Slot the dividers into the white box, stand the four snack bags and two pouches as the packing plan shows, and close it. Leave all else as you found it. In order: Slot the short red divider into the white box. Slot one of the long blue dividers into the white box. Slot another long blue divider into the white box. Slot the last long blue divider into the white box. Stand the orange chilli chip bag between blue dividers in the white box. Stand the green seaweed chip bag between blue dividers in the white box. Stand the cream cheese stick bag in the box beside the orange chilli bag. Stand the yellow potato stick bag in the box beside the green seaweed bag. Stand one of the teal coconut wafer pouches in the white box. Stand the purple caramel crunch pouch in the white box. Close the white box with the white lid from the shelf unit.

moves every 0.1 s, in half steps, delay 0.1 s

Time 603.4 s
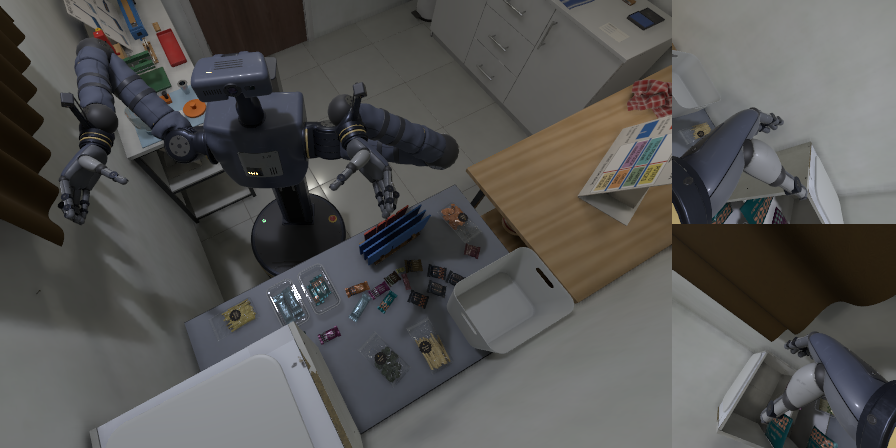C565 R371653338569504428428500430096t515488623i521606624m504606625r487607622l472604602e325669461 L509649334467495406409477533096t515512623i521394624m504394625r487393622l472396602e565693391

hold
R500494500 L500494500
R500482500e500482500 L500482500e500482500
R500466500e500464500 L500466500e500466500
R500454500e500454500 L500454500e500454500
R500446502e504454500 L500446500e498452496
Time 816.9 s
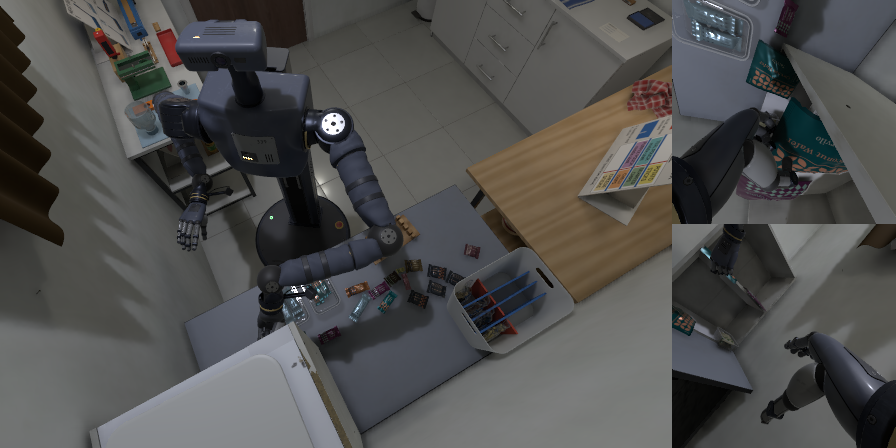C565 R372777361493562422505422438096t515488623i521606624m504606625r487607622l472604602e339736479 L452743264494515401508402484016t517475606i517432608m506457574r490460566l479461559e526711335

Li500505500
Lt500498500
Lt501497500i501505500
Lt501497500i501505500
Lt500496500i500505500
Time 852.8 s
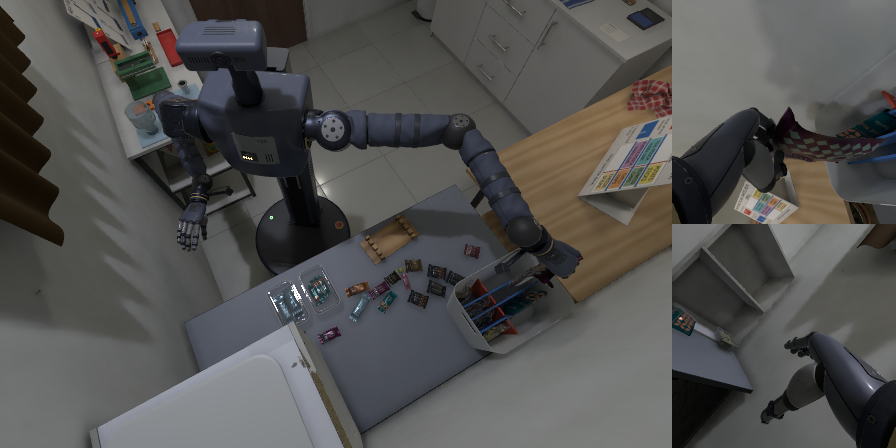C565 R372777361493562422505422438096t515488623i521606624m504606625r487607622l472604602e339736479 L641730322544585529431511572000t509462605i519450609m506455563r490457556l478458551e576687402

L500574496504498494500
L502580498504498494500
L502574498502498496500
L500562498
L500548500500500498500
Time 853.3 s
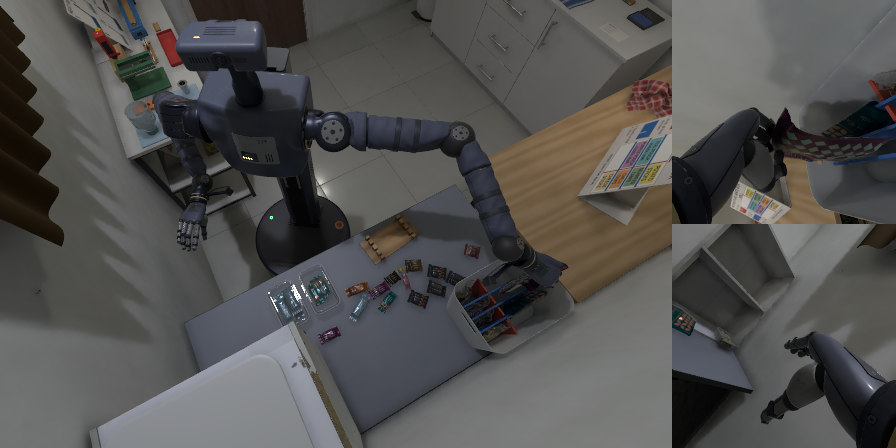C565 R372777361493562422505422438096t515488623i521606624m504606625r487607622l472604602e339736479 L641748322546583532430512571000t509462604i519450609m506455563r490457556l478458551e576690398

L498538500
L498532500
L498532500
L498532502
L498532502
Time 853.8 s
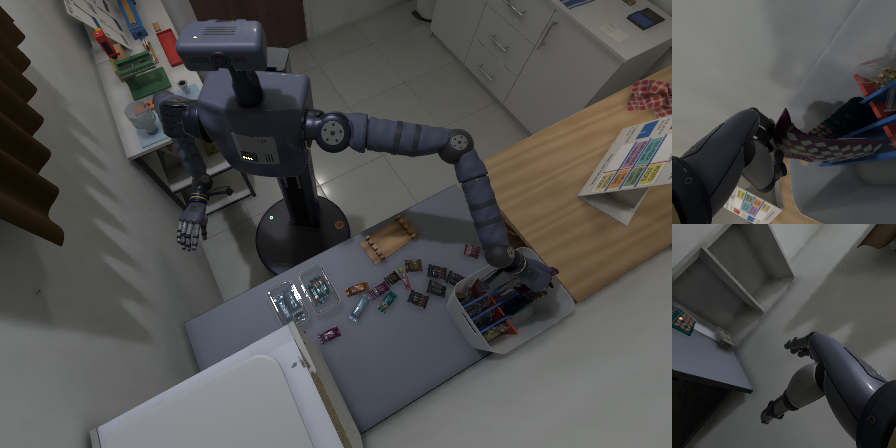C565 R372777361493562422505422438096t515488623i521606624m504606625r487607622l472604602e339736479 L641759322547582532431512571000t509462604i519450609m506455563r490457556l478458551e575693395

L498536502
L498540504
L498542504
L496542506i502509494
L496544506
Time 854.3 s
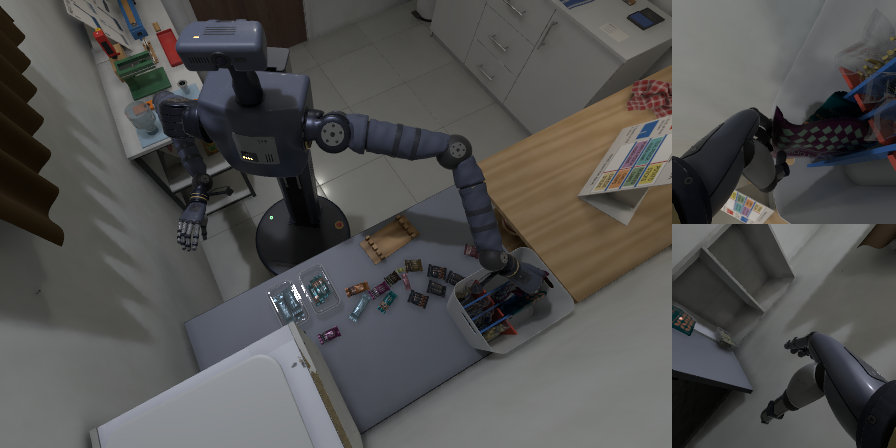C565 R372777361493562422505422438096t515488623i521606624m504606625r487607622l472604602e339736479 L641769323547582532430512571000t512463606i519450607m506455563r490457556l478458551e575696392

L496542506
L498538504t505488494
L498530504
L498522504t504487493
L498514502
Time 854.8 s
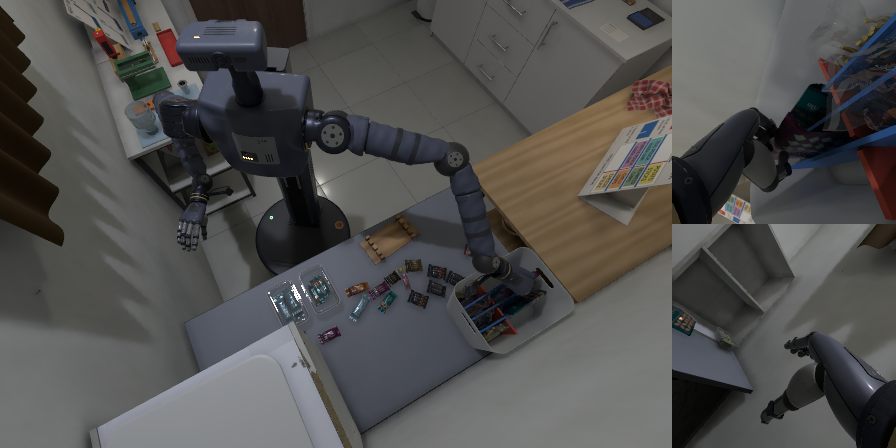C565 R372777361493562422505422438096t515488623i521606624m504606625r487607622l472604602e339736479 L640780324547582532430512571000t514464608i520452606m506455563r490457556l478458551e574701390

L498508500t504492495i501502497m500500502r500501502l500501501
Lt503500498i499492500m500500504r500502506l501502505
Lt503506500i498486501m500500508r500503507l500501506
Lt501509501i497485501m500500506r500501507l501502507
Li498490501m500500506
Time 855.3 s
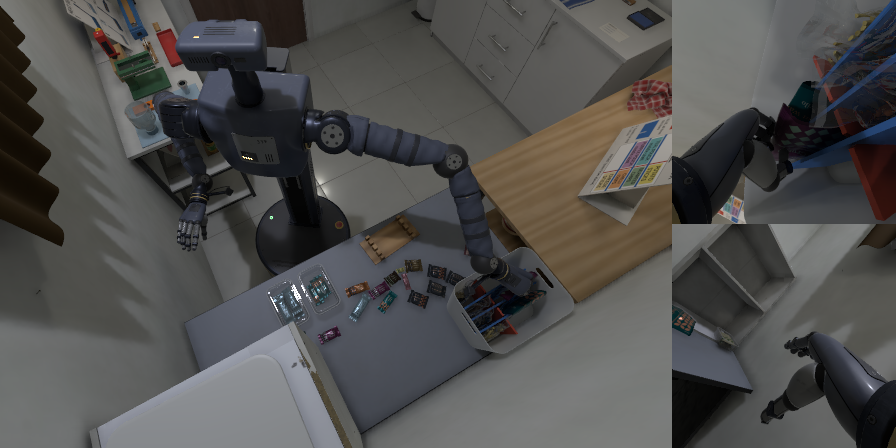C565 R372777361493562422505422438096t515488623i521606624m504606625r487607622l472604602e339736479 L640782324547582532431512571000t517464606i519444607m506455567r490460561l478460555e573702389

Lt500503500i499497500m500500502r500499503
Lm500500502r500500502l500500501
Li500501500
hold
Lm500501501
hold
Lm500501501
hold
R500494500 L500494500
R500484500e500482500 L500482500e500480496
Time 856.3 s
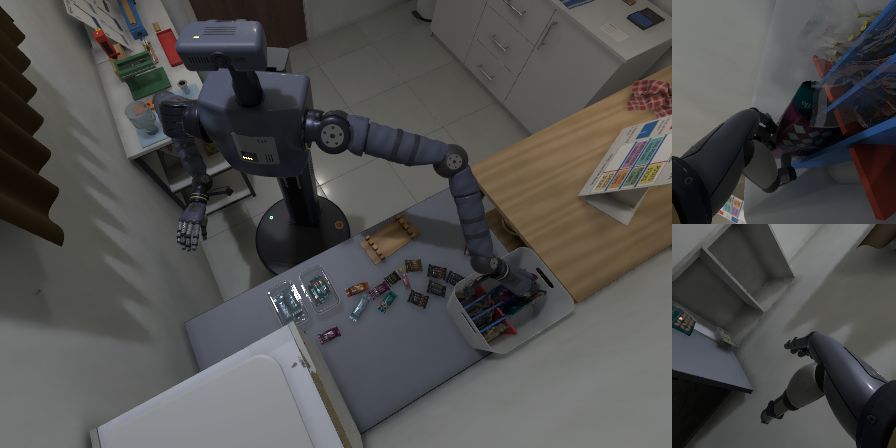C565 R372777361493562422505422438096t515488623i521606624m504606625r487607622l472604602e339736479 L640782324547582532431512571010t517471607i518435608m506457574r490460566l479461560e573701389

R500470500e500468500 L500470500e500466496
R500460500e500458500 L500460500e500458498
R498452500e500456502 L498452502e500456502
R498446500e500452504 L500444502e502450504
R500452502e500454502 L500452500e500454500
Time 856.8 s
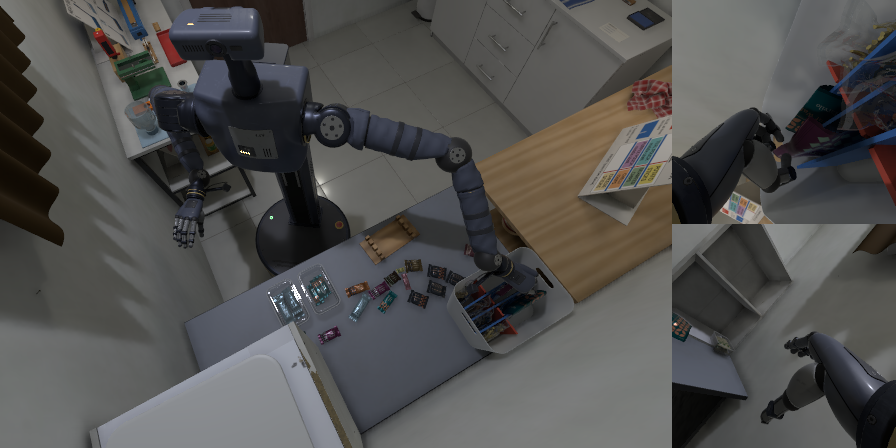C565 R372768360493562422504422438096t515488623i521606624m504606625r487607622l472604602e339728479 L640773324547582532430512571010t517471607i518435608m506457574r490460566l479461560e574693389

R502454502e500456500 L500454500e500456500
R500456500e500458500 L498456500e500458500
R500460498e500460500 L500460500e500460500
R500460500e500460500 L500460500e500460498
R500462500e500460500 L500462500e500462498
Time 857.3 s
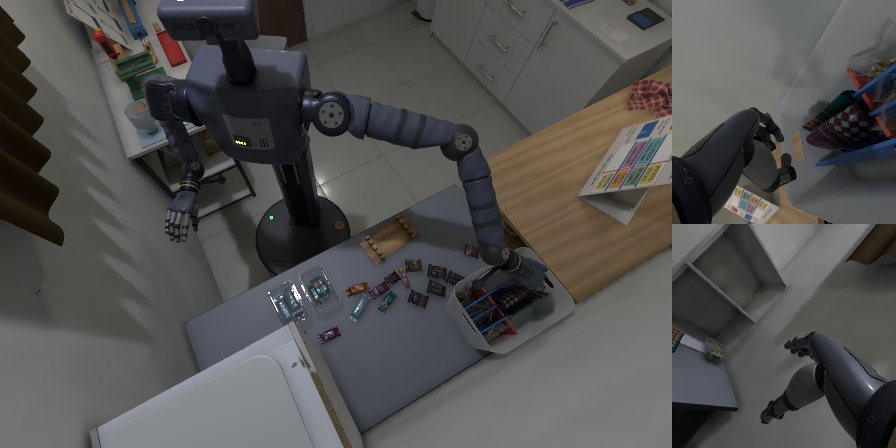C565 R372755361493562422505422438096t515488623i521606624m504606625r487607622l472604602e339714480 L640760324547582532431512571010t517471607i518435608m506457574r490460566l479461560e574679389

R500458500e500458500 L500456500e500460500
R500458500e500456500 L500456502e500458500
R500456500e500456500 L500456500e500456498
R500458500e500458500 L500458500e500458498
R500458500e500458500 L500458500e500458498
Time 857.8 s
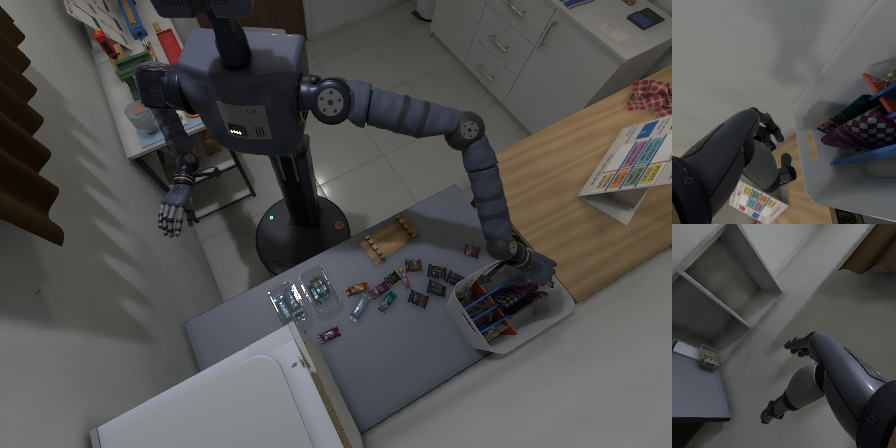C565 R372745361493562422505422438096t515488623i521606624m504606625r487607622l472604602e339704479 L640749324547582532431512571010t517471607i518435608m506457574r490460566l479461560e574669390

R500458500e500458500 L500458500e500458498
R500460500e498458498 L498460500e500460498
R498468500e498460496 L498468500e498464494
R498480500e500474496 L500480500e498476494
hold
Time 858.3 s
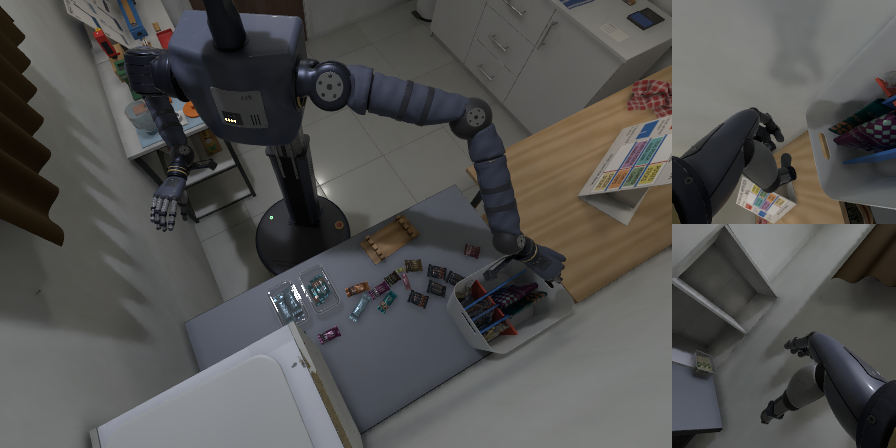C565 R372733361493562422505422438096t515488623i521606624m504606625r487607622l472604602e339692479 L640738324547582532430512571010t517471607i518435608m506457574r490460566l479461560e573657389

hold
hold
hold
hold
hold
Lt501503505i499495507m499500506
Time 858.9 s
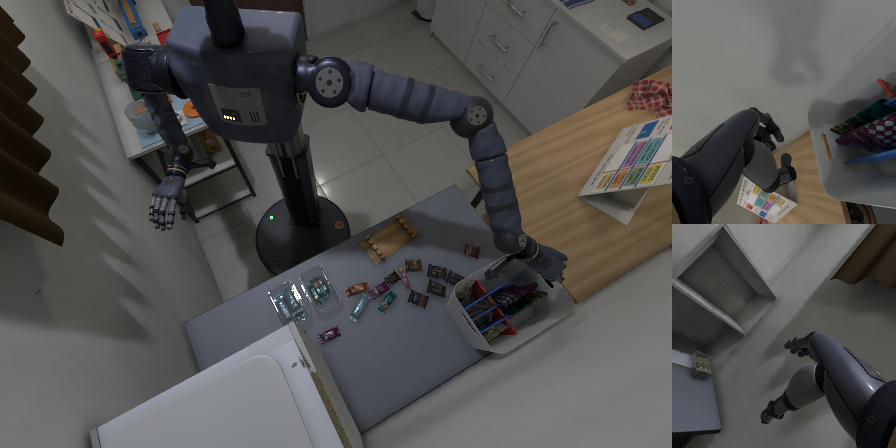C565 R372733361493562422505422438096t515488623i521606624m504606625r487607622l472604602e339692479 L640738324547582532430512571010t517471607i518435608m506457574r490460566l479461560e573657389

Lt500515514i499483515m499497522
Lt500528517i501469516m498475543
Lt500535511i506469509m498443543
Lt499527503m501441527
Lt498514499i505493500m502467508
